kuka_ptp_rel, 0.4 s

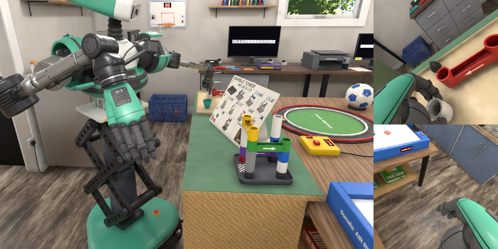R joints 77 63 -48 92 -110 91 -123, 560 -349 1074, -8 33 -94, 85 -47 -24, 96, tips 15 -12 123, 21 106 124, 4 106 125, -13 107 122, -28 104 102. L joints 126 122 -123 45 47 -58 72, -53 881 808, 0 0 -100, 63 -78 0, 27, tips 15 -25 124, 24 -67 125, 6 -67 124, -10 -40 63, -21 -40 57. Torso joints 255. Base. Camera 976 -719 1338, -57 73 -38, 79 61 0

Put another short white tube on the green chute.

R: PTP_REL {A1 -0.03, A2 0.01, A3 0.00, A4 -0.10, A5 0.02, A6 -0.06, A7 -0.08}
L: PTP_REL {A1 -11.88, A2 6.52, A3 13.08, A4 19.48, A5 -0.32, A6 -6.73, A7 -0.88}
L: GRIP(12.4)
L: SET_thumb({thumb_x 0.1, thumb_y -4.4, thumb_z -2.9})
L: SET_index({index_x -0.5, index_y 2.4, index_z -0.9})
L: SET_middle({middle_x 0.2, middle_y 2.1, middle_z -1.0})
L: SET_ring({ring_x 0.1, ring_y 0.1, ring_z -2.4})
L: SET_little({little_x 0.2, little_y -0.3, little_z -2.8})
